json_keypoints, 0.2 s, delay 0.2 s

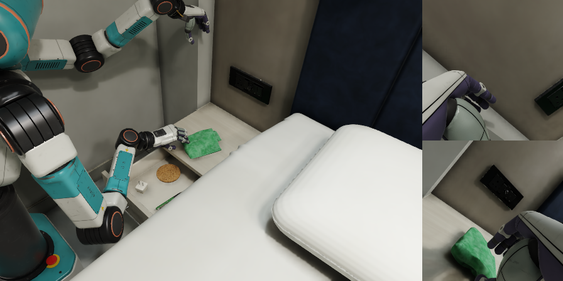R 620 -93 174, 54 -16 -82, 79 -23 57, 41, tips 15 19 122, 21 75 123, 4 75 123, -13 75 120, -28 77 107. L 819 0 512, 26 0 -97, -97 0 -26, 60, tips 15 -10 122, 21 -85 123, 4 -85 123, -12 -86 120, -27 -87 105. Camera 28 -778 1035, 55 48 -69, 69 -73 4
{"right": {"points": [554.7, -74.1, 273.2, 595.7, -86.1, 156.9, 644.1, -99.9, 191.5], "thumb": [15.0, 19.2, 121.8], "index": [20.6, 75.1, 122.9], "middle": [3.8, 75.4, 123.0], "ring": [-12.5, 74.9, 119.8], "little": [-27.6, 77.2, 107.3]}, "left": {"points": [788.4, 0.3, 627.9, 780.6, 0.1, 501.6, 858.1, 0.1, 522.3], "thumb": [15.0, -10.1, 122.2], "index": [20.9, -85.2, 122.9], "middle": [3.9, -85.2, 123.0], "ring": [-12.4, -85.6, 119.8], "little": [-27.5, -86.6, 105.1]}}

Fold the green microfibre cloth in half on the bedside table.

{"right": {"points": [589.4, -83.6, 317.4, 598.8, -86.4, 194.0, 653.9, -102.2, 213.4], "thumb": [15.0, 19.9, 122.0], "index": [20.6, 75.2, 122.9], "middle": [3.8, 75.6, 123.1], "ring": [-12.6, 75.1, 119.9], "little": [-27.5, 77.4, 107.2]}, "left": {"points": [788.5, 0.4, 627.7, 780.7, 0.2, 501.4, 858.2, 0.1, 522.1], "thumb": [15.0, -9.4, 122.0], "index": [20.9, -84.9, 122.6], "middle": [3.9, -85.4, 123.0], "ring": [-12.6, -86.0, 119.9], "little": [-27.6, -86.1, 105.3]}}
